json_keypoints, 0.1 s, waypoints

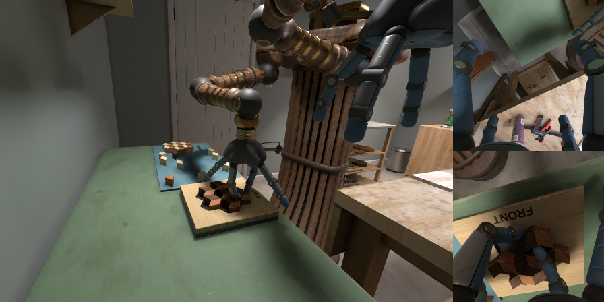R 605 185 50, 0 1 -100, 96 26 0, 33, tips 0 -27 179, 146 0 158, 0 26 179, -146 0 157. L 633 529 334, 0 0 -100, 0 -100 0, 195, tips 0 110 179, 110 0 179, 0 -110 179, -110 0 179. Base. Camera 1018 635 377, -58 -76 -30, -80 59 4
{"right": {"points": [605.1, 183.9, 170.2, 578.8, 177.8, 50.2, 630.4, 191.9, 50.1], "thumb": [0.0, -26.6, 178.8], "index": [145.5, 0.0, 157.8], "middle": [-0.5, 26.4, 178.9], "ring": [-146.2, 0.0, 157.1]}, "left": {"points": [633.2, 529.3, 453.9, 632.9, 421.6, 333.9, 632.9, 637.0, 333.9], "thumb": [0.0, 109.8, 178.8], "index": [109.8, 0.0, 178.8], "middle": [0.0, -109.9, 178.8], "ring": [-109.8, 0.0, 178.8]}, "base": [0.0, 0.0, 0.000]}

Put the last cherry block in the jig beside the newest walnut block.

{"right": {"points": [605.1, 183.8, 180.2, 576.2, 177.0, 60.2, 633.1, 192.5, 60.1], "thumb": [0.0, -29.6, 178.8], "index": [145.6, 0.0, 157.7], "middle": [-0.5, 29.4, 178.9], "ring": [-145.6, 0.0, 157.0]}, "left": {"points": [633.2, 528.5, 454.2, 633.0, 420.9, 334.1, 633.1, 636.3, 334.3]}, "base": [0.5, 0.2, 0.000]}
